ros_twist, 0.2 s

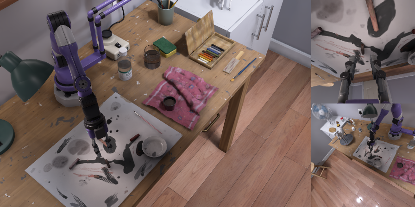R 333 -111 63, 31 -9 -95, 29 96 0, 28. Camera 924 -447 1110, -45 45 -77, 71 71 0

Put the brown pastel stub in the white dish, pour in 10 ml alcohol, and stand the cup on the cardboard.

twist: {linear: {x: 0.000, y: 0.000, z: 0.000}, angular: {x: 0.00, y: 0.00, z: 0.00}}
gripper: {position: 0.028}
